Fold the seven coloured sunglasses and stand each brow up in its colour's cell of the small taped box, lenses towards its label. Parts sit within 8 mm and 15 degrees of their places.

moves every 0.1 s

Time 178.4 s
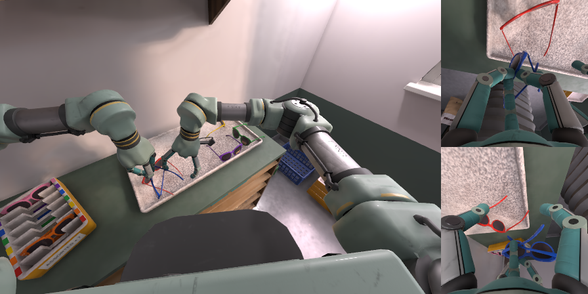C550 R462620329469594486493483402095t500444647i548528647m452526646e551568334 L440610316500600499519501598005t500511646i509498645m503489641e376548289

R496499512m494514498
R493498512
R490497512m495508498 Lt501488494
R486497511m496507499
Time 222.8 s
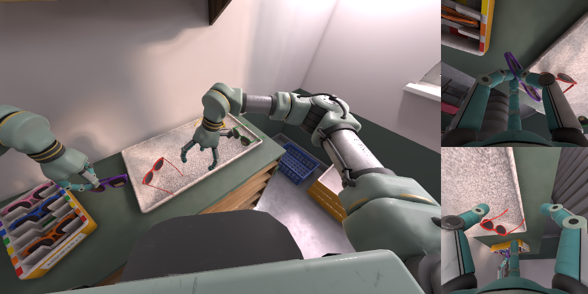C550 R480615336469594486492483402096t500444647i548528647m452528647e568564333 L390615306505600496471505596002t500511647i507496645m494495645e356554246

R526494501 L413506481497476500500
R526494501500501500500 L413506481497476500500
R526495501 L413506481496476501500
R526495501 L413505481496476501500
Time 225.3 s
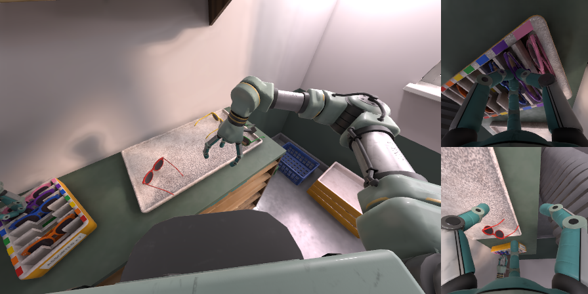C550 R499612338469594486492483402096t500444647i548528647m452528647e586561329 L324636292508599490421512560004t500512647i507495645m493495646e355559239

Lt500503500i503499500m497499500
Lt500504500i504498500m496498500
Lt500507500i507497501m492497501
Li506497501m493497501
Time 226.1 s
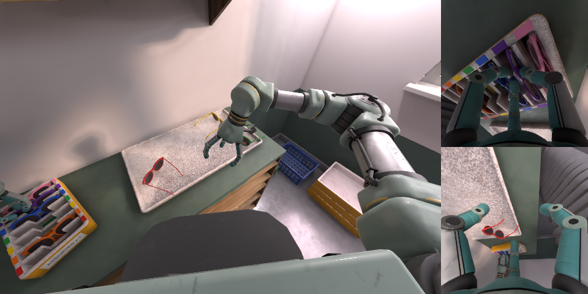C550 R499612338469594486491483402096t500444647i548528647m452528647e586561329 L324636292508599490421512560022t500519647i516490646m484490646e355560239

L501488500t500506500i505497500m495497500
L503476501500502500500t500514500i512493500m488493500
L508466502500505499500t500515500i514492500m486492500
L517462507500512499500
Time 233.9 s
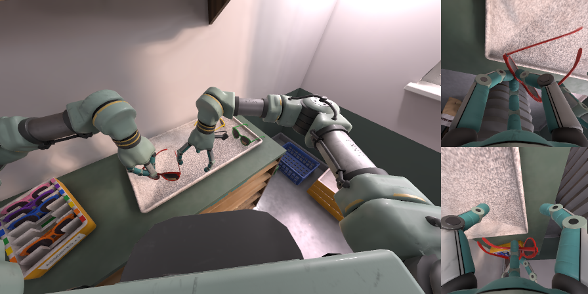C550 R473619335469594485494483402096t500444647i548528647m452528647e562566333 L440611317500600500518500598003t500510647i507494644m493495645e376559289

R466498474
R478498473
R487498478
R495497490
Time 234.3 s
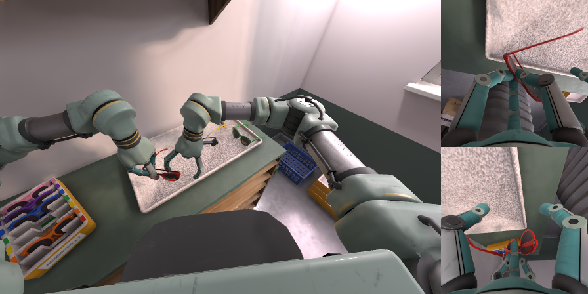C550 R465619328469594486494483402096t500444647i548528647m452528647e554566334 L440611317500600500518500598003t500510646i507494644m493494645e376559290

R498495504
R497489523
R491483538
R475480541
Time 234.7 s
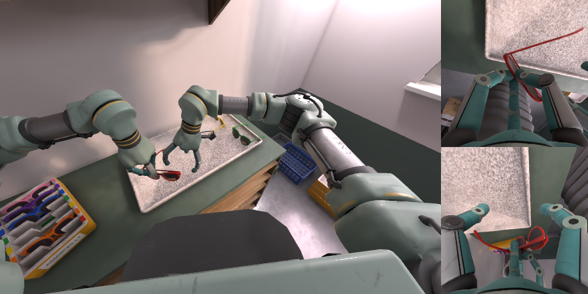C550 R463616335469594486494483402095t500444647i548528647m452527647e551564334 L440611317500600500518500598003t500510646i507495644m493495645e376559289

R458481536
R444487524
R441494515
R451506506 Lt499480488i499512496
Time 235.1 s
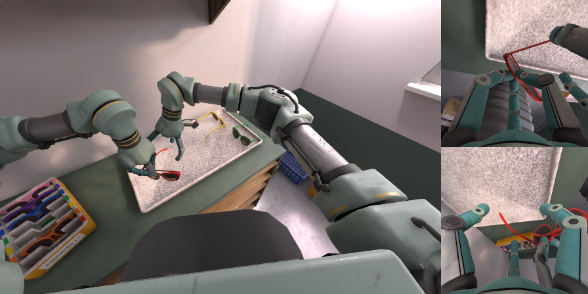C550 R445612343469594485494483402095t500444647i548528647m452527647e534559332 L440611317500600500518500598003t500510646i507495644m493495645e377559289

R467515501
R489519498
R508517496
R529510493
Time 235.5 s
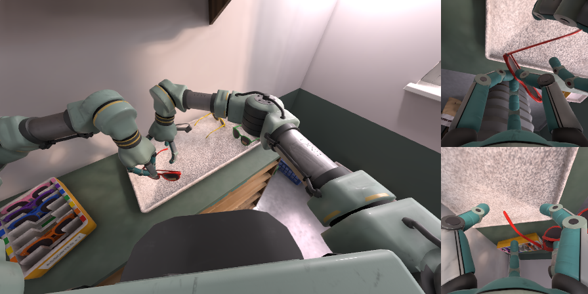C550 R441618343469594486494483402095t500444647i548528647m452527647e526562330 L440611317500600500518500598003t500510646i507494644m493494645e377559290

R544504490
R552500482
R551499474
R540499465
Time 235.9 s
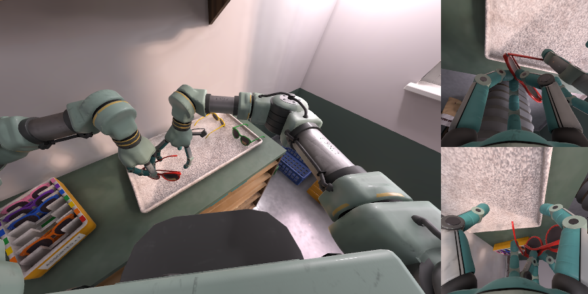C550 R456619338469594486494484402095t500444647i548528647m452527647e542564333 L440611317500600500518500598003t500510646i507494644m493494645e376559289

R528499463
R515498468e514507500
R507498477
R503498486
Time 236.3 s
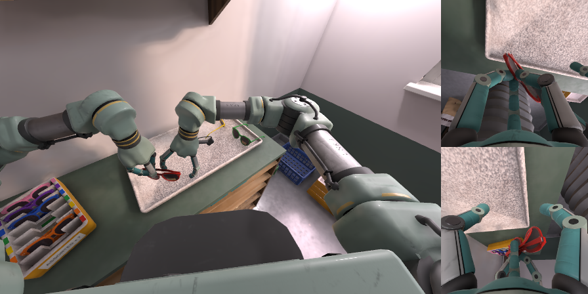C550 R461619329469594486494484402095t500444647i548528647m452527647e550566334 L440611317500600500518500598003t500510646i507494644m493494645e376559289

hold
hold
Rm500502500
Rm500503500
hold
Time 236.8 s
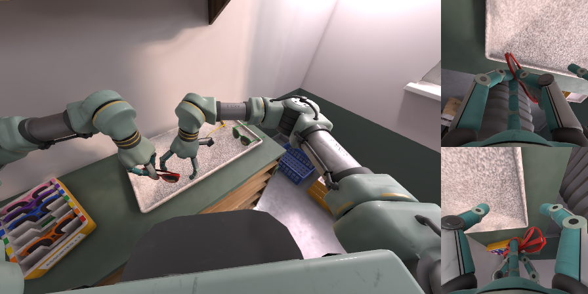C550 R462619328469594486494483402095t500444647i548528647m452526647e550566334 L440611317500600500518500598003t500510646i508495644m493494644e376559289

Rm500504500 B501497500
B506490500
B512478499
Rm499504500 B519466498
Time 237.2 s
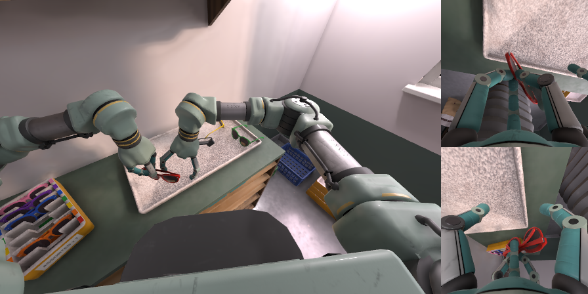C549 R462619328469594486494484402095t500444647i548528647m452527647e554566336 L441611318500600500518500598003t500510646i508495644m493494644e380559292

R506500503 B525456498
B529449498
B532444497
B533441497
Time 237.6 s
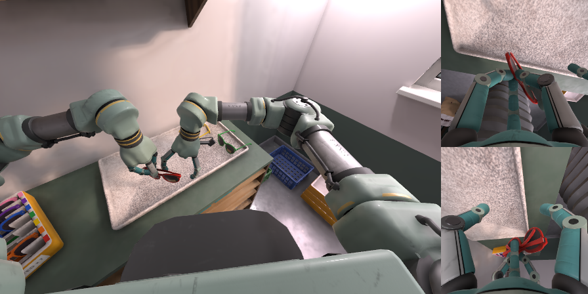C550 R462619328469594486494483402095t500444647i548528647m452528647e551566334 L441611317500600500518501598003t500510646i508495644m494493644e377559290

B532442497
B530445498
B527451497
Rm498503500 B523459498
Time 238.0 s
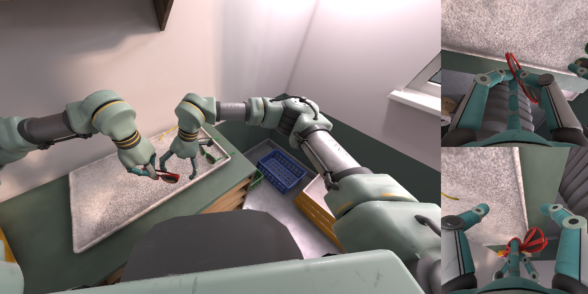C550 R461619327469594486494483402095t500444647i548528647m452528647e549566333 L439611317500600500518500598003t500510646i508495644m494493644e375559289

B517469498
B511481499
B505492500
hold
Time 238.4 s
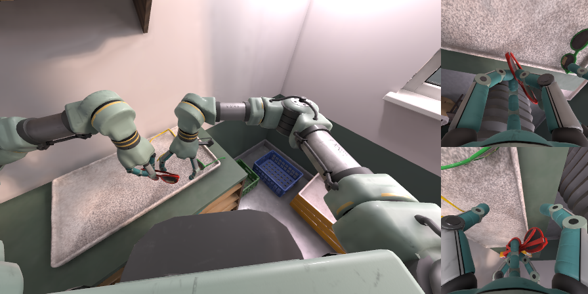C550 R461619327468594486494483402096t500444647i548528647m452528647e548566333 L439610316499600500518501598003t500510646i508495644m494493644e374559287

hold
hold
hold
hold
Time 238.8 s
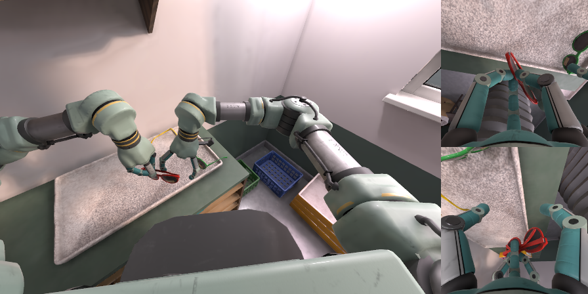C550 R462619328469594486494483402096t500444647i548528647m452528647e551566334 L440611317500600500518500598003t500510646i508495644m494493644e377559290

hold
Rm498503499
hold
hold
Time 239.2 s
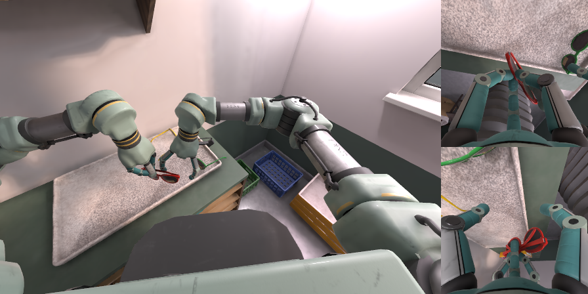C550 R462619328469594486494483402096t500444647i548528647m452528646e550566334 L440611317500600500518500598003t500510646i508495644m494493644e376559289

hold
Rm497503500
hold
R502499500
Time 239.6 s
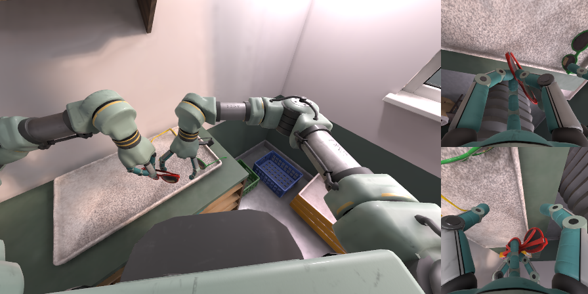C550 R462619328469594486494483402096t500444647i548528647m451528646e550566334 L440611317500600500518500598003t500510646i508495644m494493644e376559289

R503498501
R505497505 L500498498
R509494512 L498499497
R515493518m500502500 L494499494500498500500
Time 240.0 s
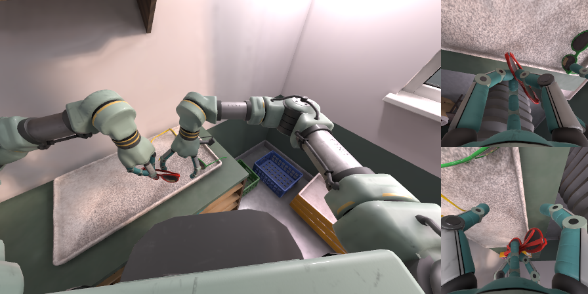C550 R463618329469594486494483402098t500444647i548528647m449530646e551566334 L440611317500600500518500598003t500510646i508495644m493494644e376559289

R521492519m502499501 L485500486500495500500
R527493515m502498501 L472501477499492500500
R533493510m502497500 L456502465499488499500
R538494506500501500500 L442503456498485499500
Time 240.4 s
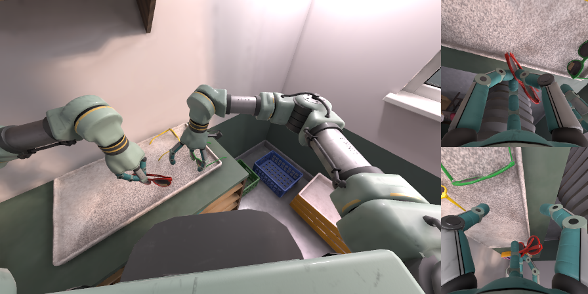C550 R469617335469594486494483402097t500444647i548528647m451529647e558564334 L434611312500600499513501599003t500510646i508495644m493494644e369560280

R543494504 L432504448498482499500
R545494504 L428504445498480499500
R547494504 L427504444498480499500
R548495505 L426504444498480499500
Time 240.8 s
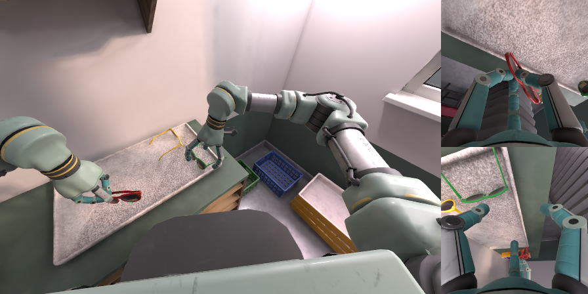C550 R484615337469594486493483402095t500444647i548528647m452528647e572563333 L409613294503600498489502599003t500510646i508495644m493494644e356558247

R548495505 L426504444498480500500
R548495505 L425504444498480500500
R547494505 L425504444497480500500e512482407
R547494505500501500500 L425504444497480500500e518484419
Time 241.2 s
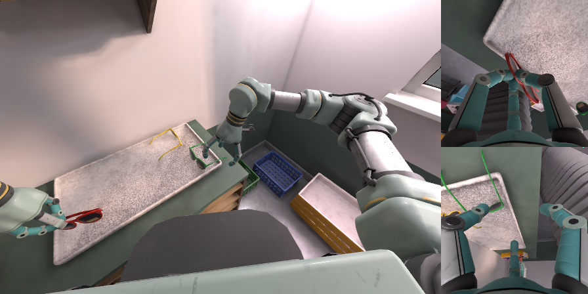C550 R498614340469594486493483402095t500444647i548528647m452528647e586561329 L387615278504600496470505595003t500510646i508495644m493494644e357552212

R547494505 L425504444497480500500e521485430
R547495505 L425504444497480500500e521488444
R547494505 L425504443497479500500
R547494505 L425504444497480500500
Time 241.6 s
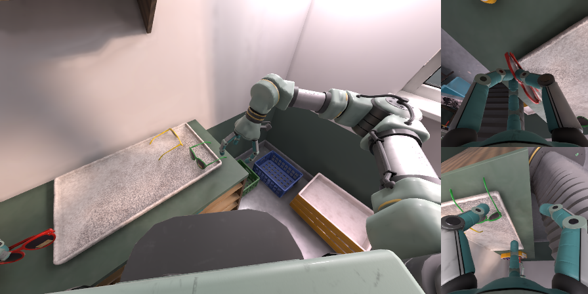C550 R515612342468594487492483402095t500444647i548528647m452528647e598560324 L359617257507600494447509584003t500510646i508495644m493494644e364548191

R547494505 L425504444497480501500
R547495505499501500500 L426504444497480501500e508496486
R546495505 L428504446497480501500
R543495504 L432504448497482501500
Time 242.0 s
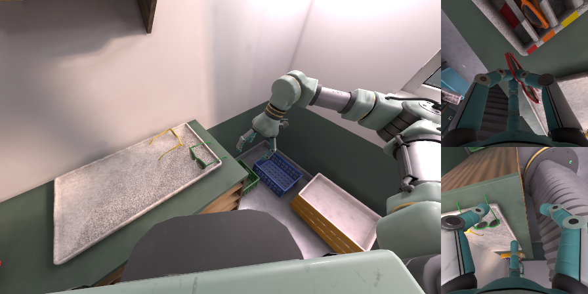C550 R530610345468594486492483402095t500444647i548528647m452528647e609558317 L335619239509599493429511569003t500510646i508495644m493494644e368546185

R536495503 L442503456497485501500
R529496503 L455502466498488501500
R519497502 L471501478499492501500
R512498501 L484500488499495501500
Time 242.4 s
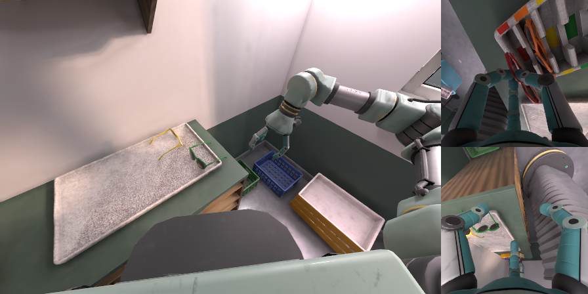C550 R540609346468594486492483402095t500444647i548528647m452528647e615557312 L318620226510599492419513557003t500510646i508495644m493494644e366545188

L493499495
L498498498
hold
hold
Lt500480488i497512496m503515494
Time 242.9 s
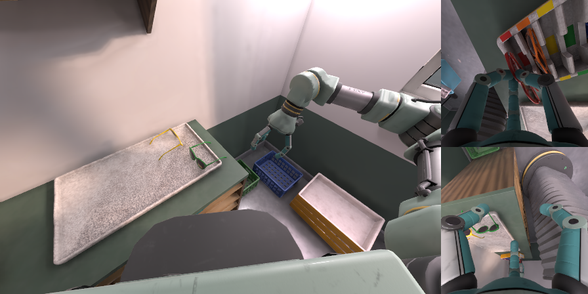C550 R541609346468594486492483402095t500444647i548528647m452528647e616557311 L316620225509599491418513555003t500510646i508495644m493494644e366545189

L502500497500500501500
L502502496
L503508495501500502500e502507494
L503515495501499502500e502511494
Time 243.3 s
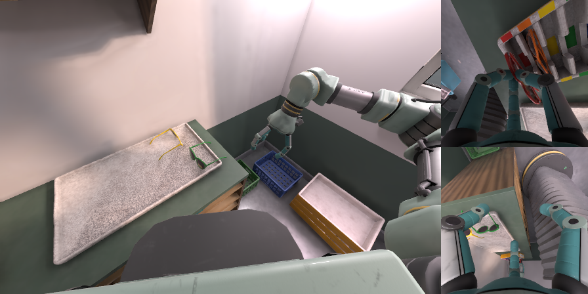C550 R541609346468594486492483402095t500444647i548528647m452528647e616557311 L316621224508599491418512555003t500510646i508495644m493494645e366546188

L502523496e500515497
L501528497
L501528498
L501529498t500488494i490506493m510507493
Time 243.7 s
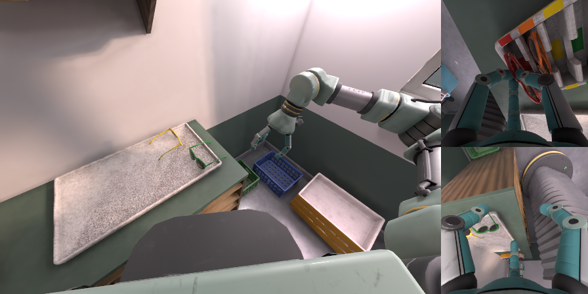C550 R541609346468594486492483402095t500444647i548528647m452528647e615557312 L316628223507599492417510555003t500510646i508495645m493494644e366550187

R500499499 L501519499t500496498i496502498m504502498
L501510499t500501500i501500500m499500500
Lt500503500i503500500m498500500
Lt500504500i504499500m496499500
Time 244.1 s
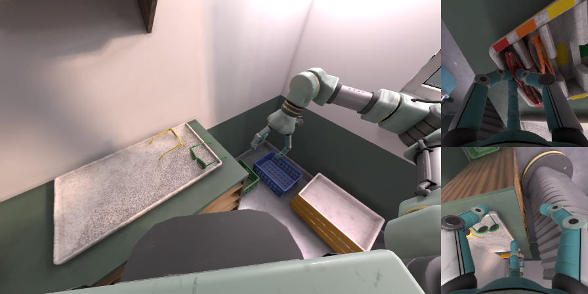C550 R541609346468594486492483402095t500444647i548528647m452528647e616557311 L317635223507599492417510555006t500511647i508494645m493492645e366552188

Lt500504500i504498500m496499500
R501499499 Lt500508500i506497501m491497501
Lt500506500m493498502
Lt500504500i504499502m495499502
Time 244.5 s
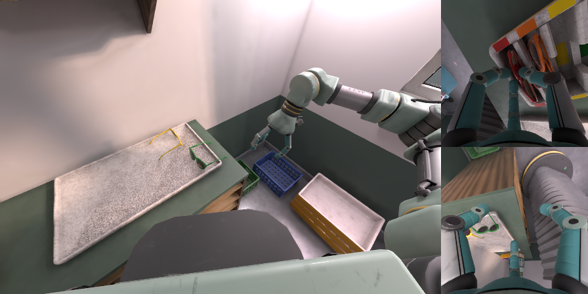C550 R541609346468594486492483402095t500444647i548528647m452528647e616557311 L316635223507599492417510555019t500519646i514491645m486490645e365552188

L501496499i503499501
L501493499
L502484500t500508500i508495500m492496500
L504473502t500516500i515492500m485492500
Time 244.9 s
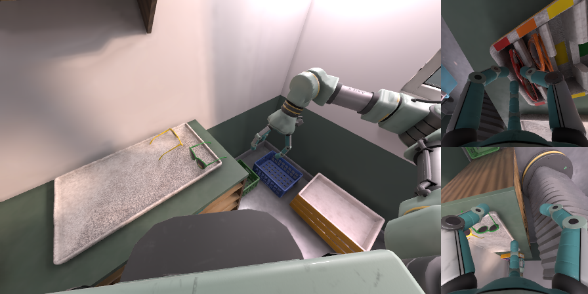C550 R541609346468594486492483402095t500444647i548528647m452528647e616557311 L317633223507599492417511555025t500521647i517490646m483490647e366552188

L509465509500498500500e503488496
L517464519500496500500
L528471533500493501500
L539481547500491501500
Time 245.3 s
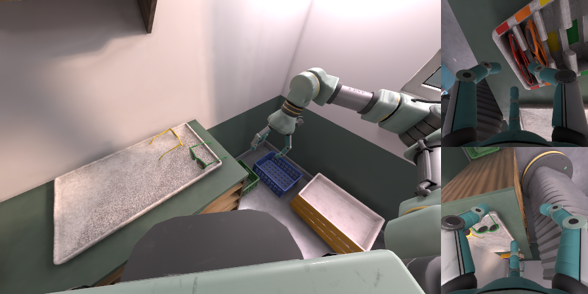C550 R541609346468594486492483402095t500444647i548528647m452528647e616557311 L321623229507599492415510552054t500535647i530483646m470482647e367548186

L548491558500488501500
L553496565500486501500e489510520
L556498568500486501500
L557498569500485501500
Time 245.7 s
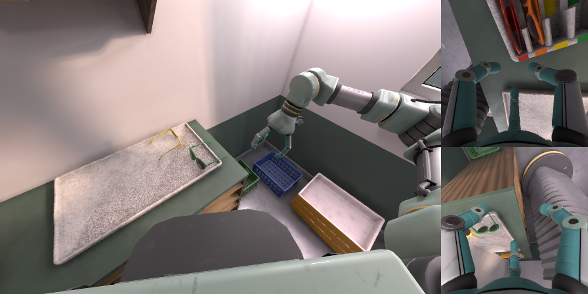C550 R541609346468594486492483402095t500444647i548528647m452528647e615557311 L336621249506600493408509539055t500535647i531482646m469482647e364550191

L558498569500485501500
L558498569500485501500
L557498569501485501500
L557498569501485501500
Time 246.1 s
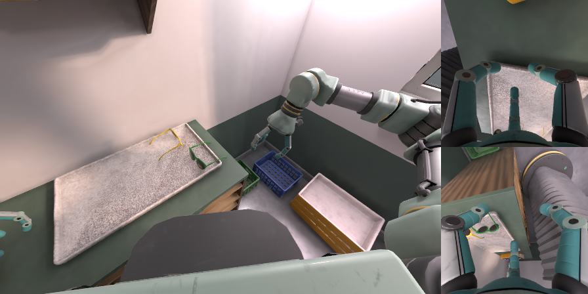C550 R541609346468594486492483402095t500444647i548528647m452528647e616557311 L352621270506600493404508525055t500535647i531482646m469482647e358553207

L557498569501485501500
L558498569500485501500
L558499569500485501500
L558499569501485502500
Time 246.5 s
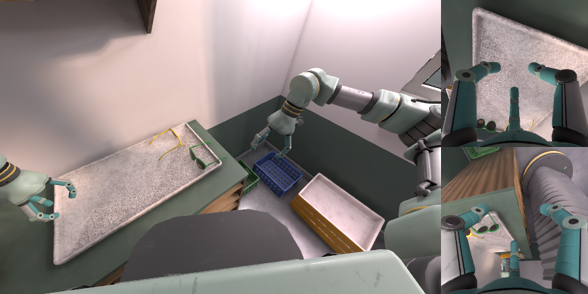C550 R541609346468594486492483402095t500444647i548528647m452528647e616557311 L373621296506600495400506507055t500535647i531482646m469482647e354557230

L558498569501485502500e511508586
L558498569501485502500e518507586
L557498569501485501500e525504586
L557498569501486501500e532506584
